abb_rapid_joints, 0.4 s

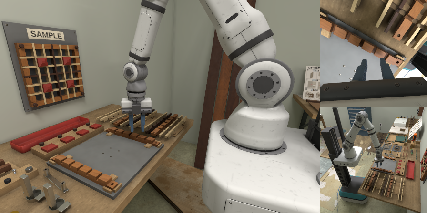R joints 9 29 131 0 20 55, 447 -61 69, 0 0 -100, -90 -44 0, 30. Torso joints 530. Base. Camera 163 481 361, 31 -90 -31, -94 -33 1
MoveAbsJ [9.0,29.0,130.5,0.2,20.4,54.6], vmax, fine, tool0;
g_MoveTo 30.5;
Set_torso [529.8];
Set_base [0.0,0.0,0.0];

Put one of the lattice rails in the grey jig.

MoveAbsJ [19.9,28.5,131.6,-1.3,19.7,63.3], vmax, fine, tool0;
